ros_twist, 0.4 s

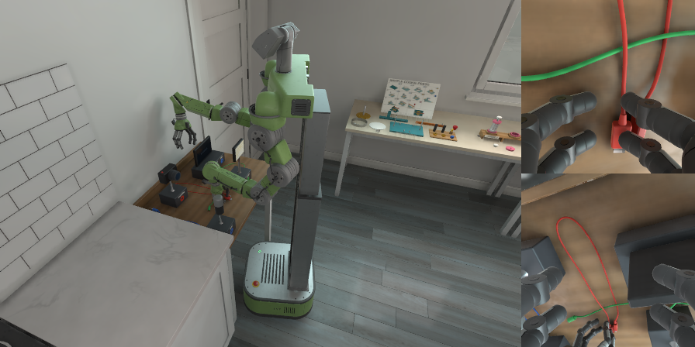R 584 -239 226, -9 23 -97, -51 -84 -15, 73, tips 18 -45 147, 18 45 146, -18 45 147, -18 -45 147. L 341 -27 23, -9 -30 -95, -27 -91 31, 19, tips 19 17 147, 18 -17 146, -18 -17 147, -18 17 146. Base. Camera 12 1192 1111, 8 -80 -60, -100 -9 0

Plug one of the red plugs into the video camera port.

right_twist: {linear: {x: 0.000, y: 0.000, z: 0.000}, angular: {x: 0.00, y: 0.00, z: 0.00}}
right_gripper: {position: 0.073}
right_thumb: {thumb_x: 0.000, thumb_y: 0.000, thumb_z: 0.000}
right_index: {index_x: 0.000, index_y: 0.000, index_z: 0.000}
right_middle: {middle_x: 0.000, middle_y: 0.000, middle_z: 0.000}
right_ring: {ring_x: 0.000, ring_y: 0.000, ring_z: 0.000}
left_twist: {linear: {x: -0.010, y: -0.033, z: -0.008}, angular: {x: 0.11, y: -0.02, z: 0.00}}
left_gripper: {position: 0.019}
left_thumb: {thumb_x: 0.000, thumb_y: 0.000, thumb_z: 0.000}
left_index: {index_x: 0.000, index_y: 0.000, index_z: 0.000}
left_middle: {middle_x: 0.000, middle_y: 0.000, middle_z: 0.000}
left_ring: {ring_x: 0.000, ring_y: 0.000, ring_z: 0.000}
cmd_vel: {linear: {x: 0.000, y: 0.000}, angular: {z: 0.000}}
